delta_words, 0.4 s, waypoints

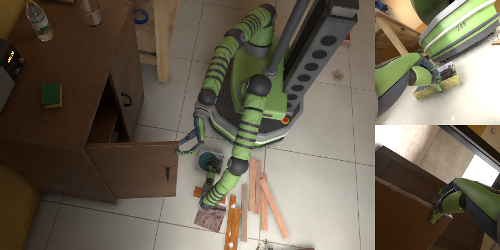R 15 1185 473, -82 3 -57, 57 0 -82, 20, tips 15 16 147, 24 50 144, 6 51 143. L 242 1985 629, 8 81 58, -10 58 -81, 1, tips 14 -35 146, 23 -50 143, 6 -52 144. Camera 2010, 4 90 44, 100 -5 0

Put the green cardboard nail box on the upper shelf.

R right 0 tipaway 0 close 15t501518501i497488495m500494497 L up 36 tipaway 4 close 1t503490499i499504498m500505497
